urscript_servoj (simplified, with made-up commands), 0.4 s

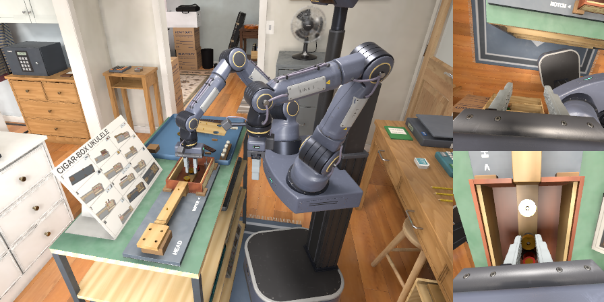R joints -24 52 -1 84 -21 54 -36, 495 -4 910, 0 0 -100, 96 -28 0, 24. L joints 35 -11 26 108 -16 79 -24, 301 330 1116, 0 0 -100, -30 -96 0, 58. Torso joints 521. Base. Camera 480 1031 1606, -11 -85 -51, -99 14 -2
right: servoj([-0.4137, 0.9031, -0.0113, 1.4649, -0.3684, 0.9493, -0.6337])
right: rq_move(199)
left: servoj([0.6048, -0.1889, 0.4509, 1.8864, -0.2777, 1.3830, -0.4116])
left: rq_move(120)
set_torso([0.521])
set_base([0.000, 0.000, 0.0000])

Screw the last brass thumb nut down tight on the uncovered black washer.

right: servoj([-0.5707, 0.9197, -0.2544, 1.4686, -0.1383, 0.9132, 0.1654])
right: rq_move(219)
left: servoj([0.6048, -0.1900, 0.4503, 1.8878, -0.2770, 1.3817, -0.4122])
set_base([0.000, 0.000, -0.0005])
